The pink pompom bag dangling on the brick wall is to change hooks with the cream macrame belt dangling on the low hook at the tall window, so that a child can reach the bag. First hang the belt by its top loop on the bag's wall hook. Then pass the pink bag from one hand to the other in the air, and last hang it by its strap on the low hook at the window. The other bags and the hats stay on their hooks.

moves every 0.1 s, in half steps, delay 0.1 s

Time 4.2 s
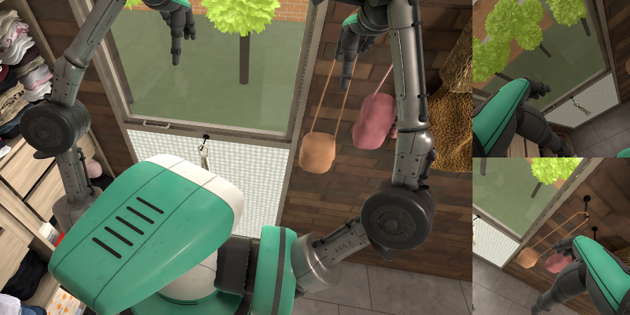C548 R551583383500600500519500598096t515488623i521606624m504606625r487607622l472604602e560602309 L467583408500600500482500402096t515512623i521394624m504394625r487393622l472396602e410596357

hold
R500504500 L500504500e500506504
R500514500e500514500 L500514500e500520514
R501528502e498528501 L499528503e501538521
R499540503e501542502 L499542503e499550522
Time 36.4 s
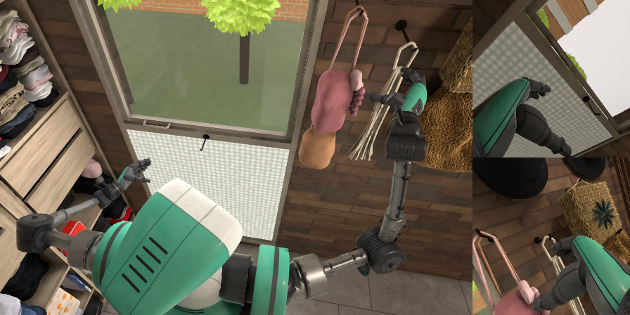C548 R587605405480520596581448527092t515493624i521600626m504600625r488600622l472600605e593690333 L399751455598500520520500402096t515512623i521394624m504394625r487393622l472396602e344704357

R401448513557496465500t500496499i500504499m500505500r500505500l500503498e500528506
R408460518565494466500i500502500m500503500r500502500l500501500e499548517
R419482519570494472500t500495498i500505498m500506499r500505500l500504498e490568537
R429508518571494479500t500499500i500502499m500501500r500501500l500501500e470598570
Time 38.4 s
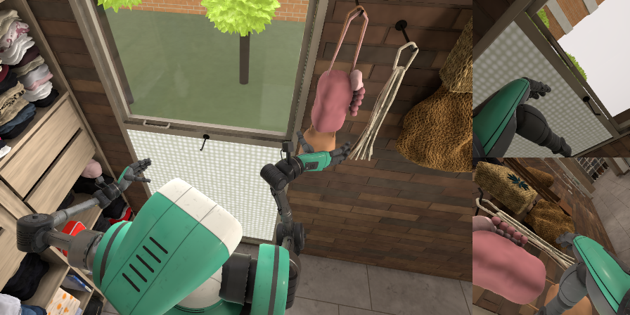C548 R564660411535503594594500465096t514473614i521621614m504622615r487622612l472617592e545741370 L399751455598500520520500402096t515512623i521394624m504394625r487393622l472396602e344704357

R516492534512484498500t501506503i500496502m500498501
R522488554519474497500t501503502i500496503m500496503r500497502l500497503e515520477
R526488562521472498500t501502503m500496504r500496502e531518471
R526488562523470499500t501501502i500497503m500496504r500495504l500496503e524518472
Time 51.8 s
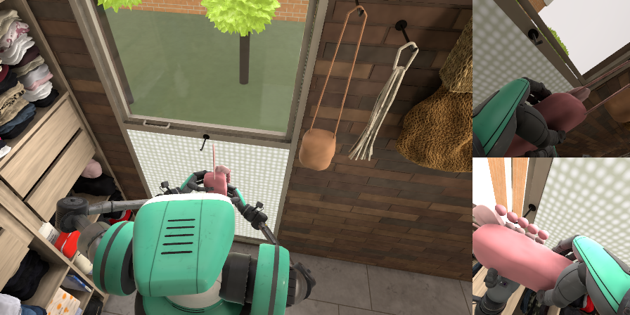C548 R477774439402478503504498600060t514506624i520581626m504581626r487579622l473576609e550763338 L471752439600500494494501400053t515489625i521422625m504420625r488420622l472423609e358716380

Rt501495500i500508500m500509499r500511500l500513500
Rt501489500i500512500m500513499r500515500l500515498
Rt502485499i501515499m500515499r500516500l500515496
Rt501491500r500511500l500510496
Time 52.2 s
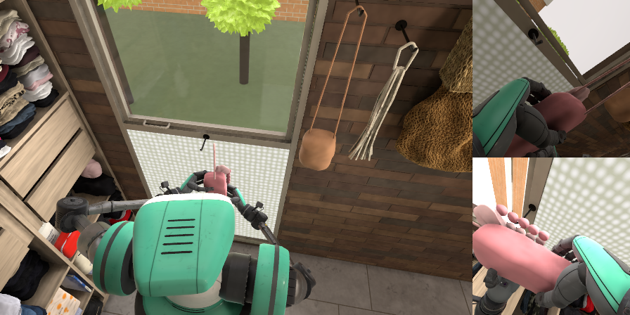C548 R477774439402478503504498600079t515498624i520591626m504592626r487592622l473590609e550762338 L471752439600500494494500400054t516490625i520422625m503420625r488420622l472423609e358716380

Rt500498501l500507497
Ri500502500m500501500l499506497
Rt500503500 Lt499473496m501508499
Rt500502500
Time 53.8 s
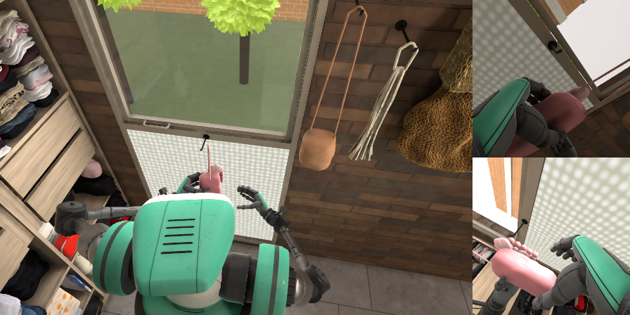C548 R507778433402478504504499600090t515494624i521600625m504599625r487600622l473596606e564757331 L464759444598500519519500402054t515490625i520422625m504420625r488420622l472423609e358721378

R588502464e530486469 L487538513498462500500e523528513
R588504464 L487538513498462500500e527530515
R588502464 L487538513500462500500e531536514
R568500471 L487538513500462500500
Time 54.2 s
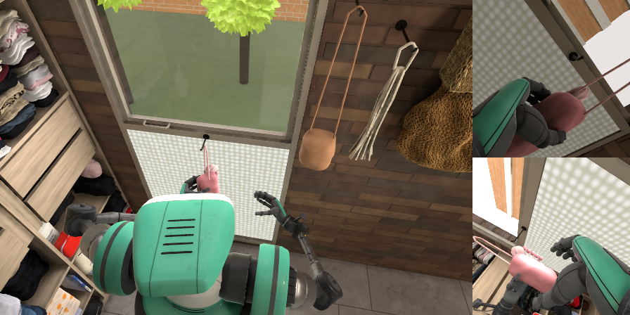C548 R526779425402479504504499600090t515494624i521600625m504599625r487600622l473596606e570753325 L460768448589500545545500411054t515490625i520422625m504420626r488420622l472423609e364728380

R533500486 L489538513500462500500
L489536513500462500500
L489536515500462500500
L489536515502462500500t499473495i500513498r500504499
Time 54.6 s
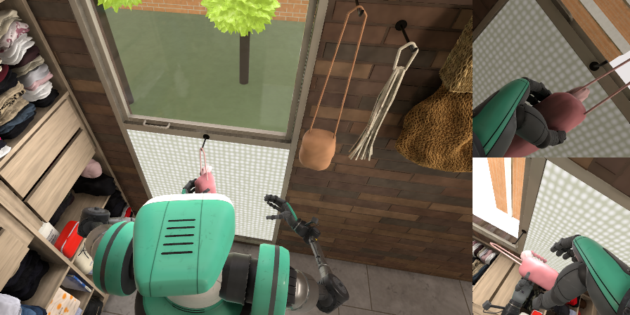C548 R533779423402478503504498600090t515494624i521600625m504599625r487600622l473596606e571752324 L457776452573501569569500427054t515490625i520422625m504420626r488420622l472423609e373738382

L491536514502464500500
L493528512500472498500
L498512506500486498500
L500500500500496500500
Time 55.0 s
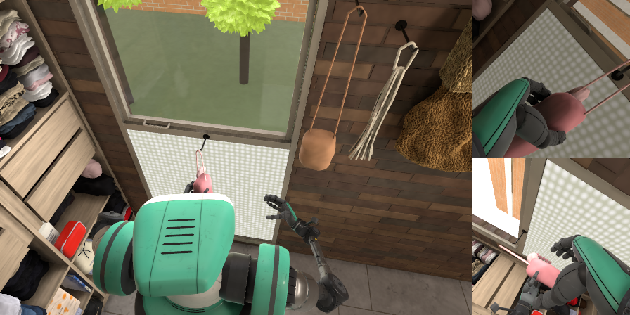C548 R533779423402478503504498600090t515494624i521600625m504599625r487600622l473596606e571752324 L454783455555500583583500445054t515490624i521422625m504420625r487420621l472423609e381745382

hold
hold
L501498526504502500500
L499498552506504502500
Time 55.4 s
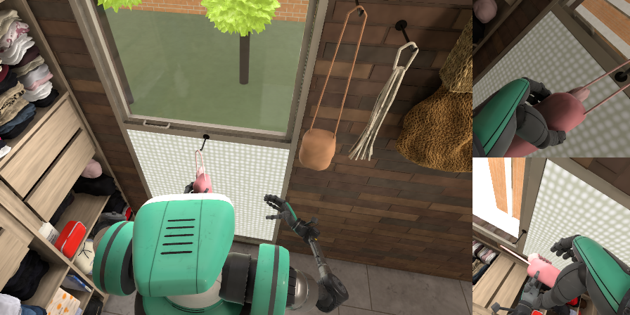C548 R533779423402478503504498600090t515494624i521600625m504599625r487600622l473596606e571753324 L454783456555500584584500445054t515490624i521422625m504420625r487420621l472423609e382744383

L503498564
L509502563
L511502559502500500500
L510508551
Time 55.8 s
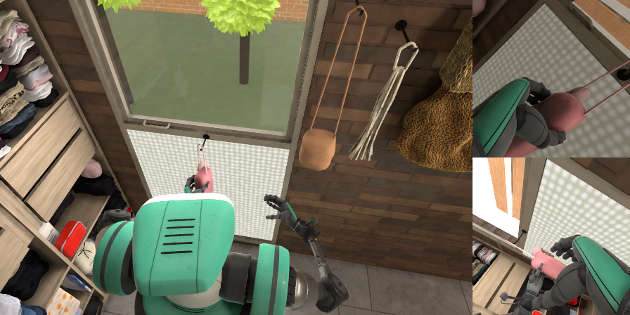C548 R533779423402478503504498600090t515494624i521600625m504599625r487600622l473596606e571753324 L455784470556498583583503444054t515490624i521422625m504420625r487420621l472423609e388744386

L506524532
L503536516
L502546504
L500546498
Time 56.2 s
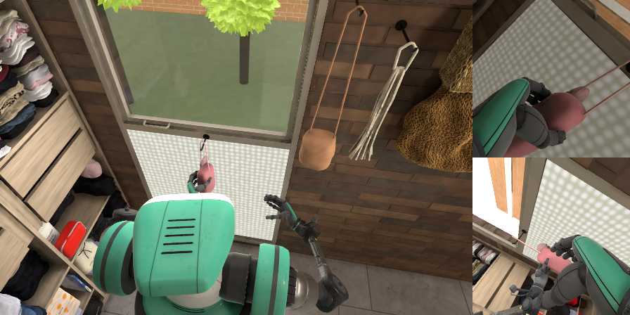C548 R533779423402478503504498600090t515494624i521600625m504599625r487600622l473596606e571752324 L457790476556498583583503444054t515490624i521422625m504420625r487420621l472423609e395747387

L500530496
hold
hold
hold
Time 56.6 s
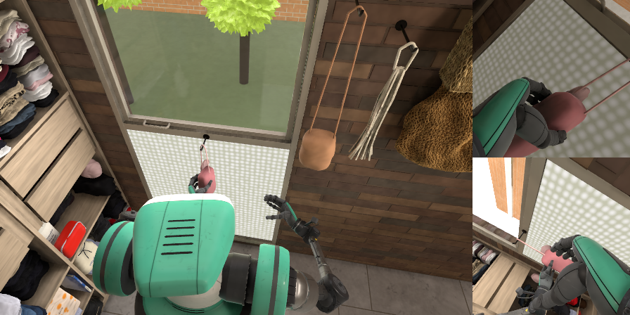C548 R533779423402478503504498600090t515494624i521600625m504599625r487600622l473596606e571752324 L457794476556497583583503444054t516490624i521422625m504420626r487421621l473424609e398749386

Lt497480498i500510499m500506499r500503500l499501500
Lt499493500i500503500m500502500r500501500l500501500
Lt500501500i500499500m500499500r500499500l500499500
Lt500501500i500499500l500498500
Lt499500500i500498500m500498500r500498500l500497500
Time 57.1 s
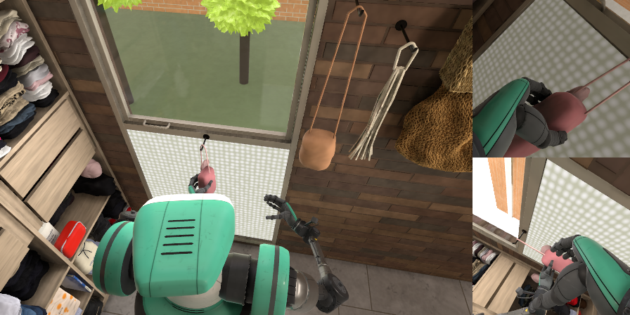C548 R533779423402478503504498600090t515494624i521600625m504599625r487600622l473596606e571753324 L457794476556498583583503444057t517492625i521421626m504419626r487420621l473423609e398749386

Lt499500500i500498500m500498500r500497500l500497500
Lt498503500i499494500m500494500r500494500l500493500
L498502500t498508499i499487499m500488499r500489500l500486499
Lt497514499i499480499m500484499r500486500l500484497
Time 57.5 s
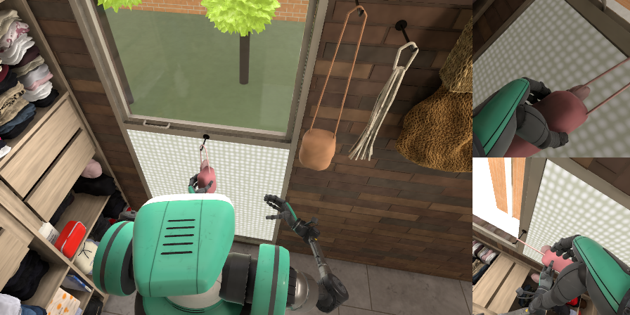C548 R533779423402478503504498600090t515494624i521600625m504599625r487600622l473596606e571753324 L457795476556498583583503444069t516497625i521413625m504412626r487413621l473414609e397749386

Lt499516498i500483499m500484499r500484500l500485495
Lt500515497i500485498m500484499r500483499l500488494
Lt500515494i500487494m500484495r500482495l500487492
Lt500512494i500488493m500487494r500487495l499486491
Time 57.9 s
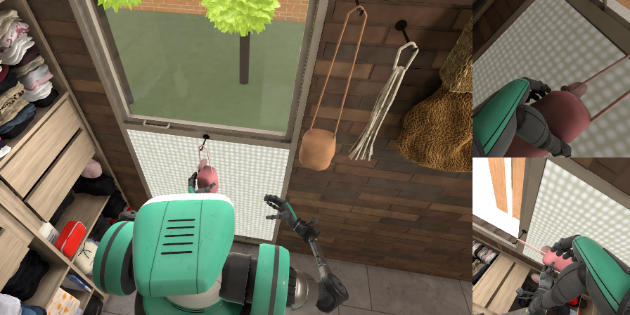C548 R533779423402478503504498600090t515494624i521600625m504599625r487600622l473596606e571752324 L457795476556498583583503444096t515515621i521392623m504391624r487391620l473396602e397749386

Li500492495r500491495
Lt500503498
hold
hold
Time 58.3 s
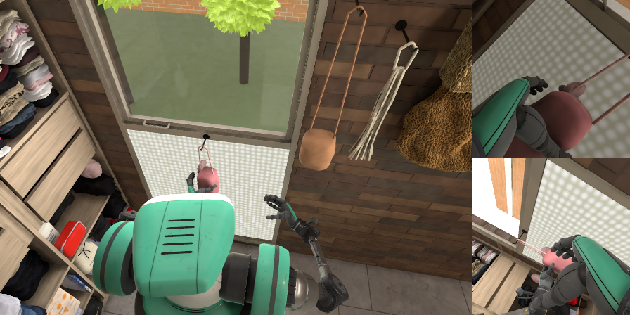C548 R533779423402478503504498600090t515494624i521600625m504599625r487600622l473596606e571752324 L457795476556498583583503444096t515523617i521384618m504383619r487383615l472387596e397749386

hold
L476500465e466492494
L453502430e435490483
L442502417e425490474
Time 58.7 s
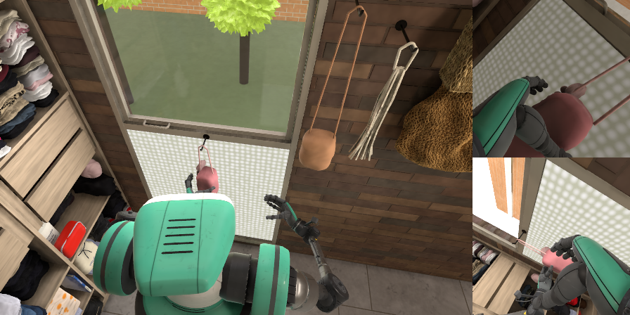C548 R533779423402478503504498600090t515494624i521600625m504599625r487600622l473596606e571752325 L452795469556499583583503444096t515523617i521384618m504383619r487383615l472387596e390748384

L444502417
L444502417
L450502421
L468500450
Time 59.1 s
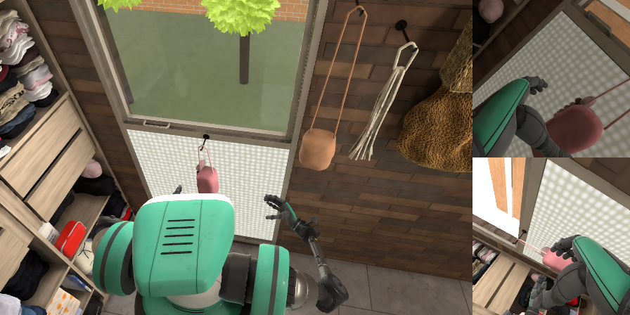C548 R533779423402478503504498600090t515494624i521600625m504599625r487600622l473596606e571753324 L440796451556499583583503444096t515523617i521384618m504383619r487382615l472387596e376745378

hold
hold
hold
hold
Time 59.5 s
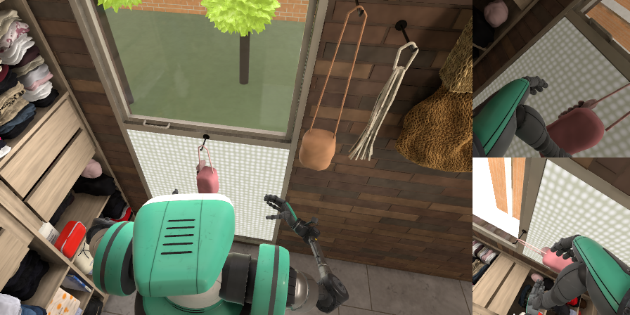C548 R533779423402478503504498600090t515494624i521600625m504599625r487600622l473596606e571753324 L439796449556498583583503444096t515523617i521384618m504383619r487382615l472387596e375745377

hold
hold
hold
hold
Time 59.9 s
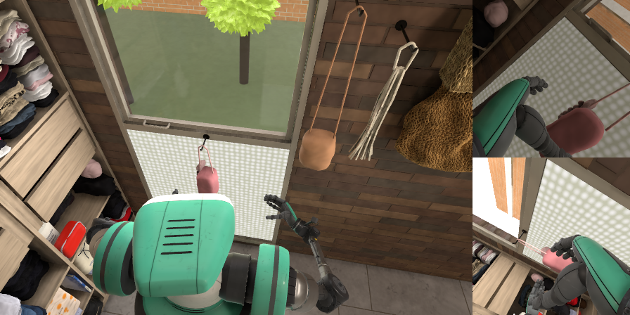C548 R533779423402478503504498600090t515494624i521600625m504599625r487600622l473596606e571753324 L438796449556498583583503444096t515523617i521384618m504383619r487382615l472387596e375745377

hold
hold
hold
hold
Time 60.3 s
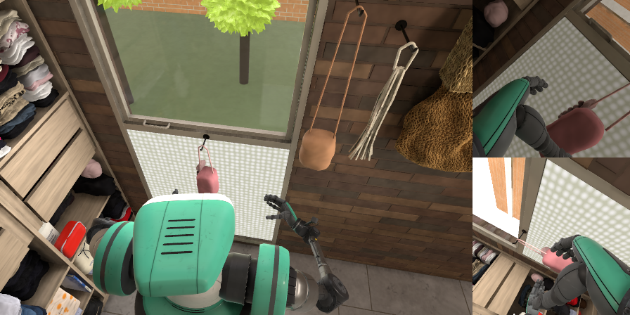C548 R533779423402478503504498600090t515494624i521600625m504599625r487600622l473596606e571753324 L438796449556498583583503444096t515523617i521384618m504383619r487382615l472387596e375745377

done
